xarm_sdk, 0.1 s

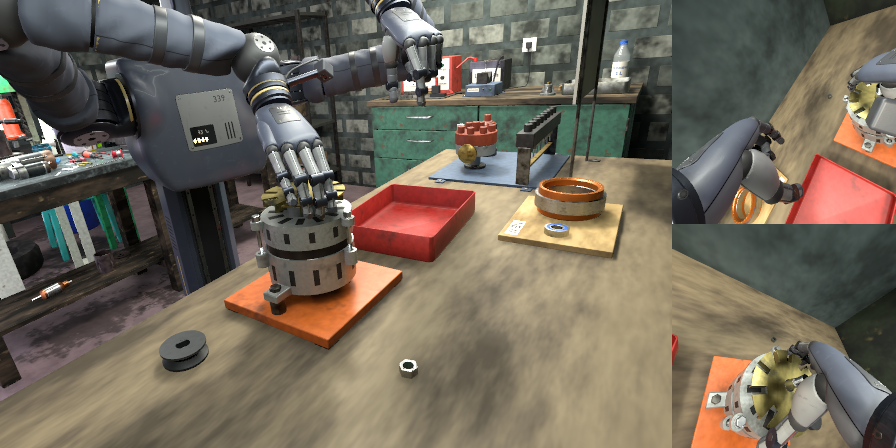R 514 -33 159, 4 -1 -100, 98 -20 4, 96, tips 15 -26 115, 21 113 120, 4 110 123, -12 110 120, -28 104 103. L 511 179 274, 0 0 -100, -97 25 0, 45, tips 15 -6 125, 15 -87 125, 6 -44 74, -10 -40 66, -21 -39 60. Camera 1002 -344 345, -75 55 -37, 62 78 -9
right.set_servo_cartesian([513.8, -32.7, 159.2, 177.9, 0.0, 78.2])
right.set_gripper_position(850)
right.move_thumb(14.9, -25.7, 115.5)
right.move_index(21.1, 113.0, 120.0)
right.move_middle(4.3, 110.0, 123.4)
right.move_ring(-12.0, 109.8, 120.0)
right.move_little(-28.0, 103.5, 102.7)
left.set_servo_cartesian([511.4, 179.3, 273.6, 179.8, -0.1, -104.6])
left.set_gripper_position(394)
left.move_thumb(15.0, -6.0, 124.6)
left.move_index(15.1, -87.5, 125.2)
left.move_middle(6.3, -43.6, 73.8)
left.move_ring(-9.8, -40.0, 66.4)
left.move_little(-21.3, -39.0, 59.7)

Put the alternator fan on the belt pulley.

right.set_servo_cartesian([513.5, -31.8, 159.0, 177.9, 0.0, 78.2])
right.move_thumb(14.9, -24.9, 115.3)
right.move_index(21.0, 113.8, 119.3)
right.move_middle(3.3, 109.5, 123.8)
right.move_ring(-13.0, 106.1, 121.5)
right.move_little(-28.0, 104.7, 102.2)
left.set_servo_cartesian([511.4, 179.2, 273.7, 179.8, -0.1, -104.6])
left.move_thumb(15.0, -6.3, 124.6)
left.move_index(15.2, -87.5, 125.1)
left.move_middle(6.3, -43.6, 73.9)
left.move_ring(-9.9, -40.6, 66.2)
left.move_little(-20.7, -38.8, 59.7)
